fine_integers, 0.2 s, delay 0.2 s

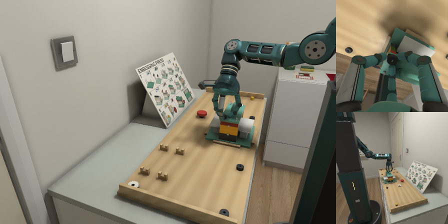R 23 -456 133, 0 0 -100, -100 7 0, 29, tips 0 -22 151, 20 12 151, -20 11 152. Base. Camera 865 -305 528, -83 -38 -42, -41 91 -1
2300,-45637,13325,21387,-22944,-28,2901,0,-2220,15129,2015,1164,15141,-1987,1147,15164,0,0,0

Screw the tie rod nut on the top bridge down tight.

2354,-45723,13396,24771,-19277,-2,3008,0,-2144,15115,1985,1131,15174,-2158,1230,15179,-8,0,-5
